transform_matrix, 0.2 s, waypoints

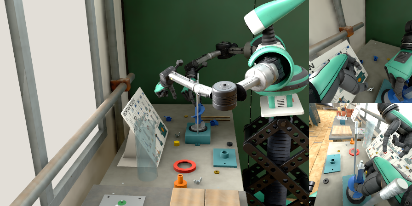R 390 38 196, -44 23 -87, 44 90 1, 17, tips 15 25 124, 15 68 126, 7 45 65, -10 42 58, -21 41 52. L 520 99 250, -27 -46 -84, -85 53 -2, 26, tips 15 -18 125, 15 -75 126, 6 -43 74, -10 -40 66, -21 -39 60. Base. Camera 146 1784 795, 25 -91 -32, -97 -25 -5
right matrix: -0.780 0.442 -0.443 0.390 0.380 0.897 0.227 0.038 0.498 0.009 -0.867 0.196; gripper: 0.017; thumb: 0.015 0.025 0.124; index: 0.015 0.068 0.126; middle: 0.007 0.045 0.065; ring: -0.010 0.042 0.058; little: -0.021 0.041 0.052
left matrix: -0.456 -0.848 -0.271 0.520 -0.711 0.530 -0.463 0.099 0.536 -0.018 -0.844 0.250; gripper: 0.026; thumb: 0.015 -0.018 0.125; index: 0.015 -0.075 0.126; middle: 0.006 -0.043 0.074; ring: -0.010 -0.040 0.066; little: -0.021 -0.039 0.060
base: 0.000 0.000 0.000

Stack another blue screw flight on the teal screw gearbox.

right matrix: -0.780 0.442 -0.443 0.390 0.380 0.897 0.227 0.038 0.498 0.009 -0.867 0.200; gripper: 0.020; thumb: 0.015 0.022 0.124; index: 0.015 0.071 0.126; ring: -0.010 0.043 0.058; little: -0.021 0.041 0.053
left index: 0.015 -0.076 0.126; middle: 0.006 -0.043 0.075; little: -0.021 -0.039 0.059
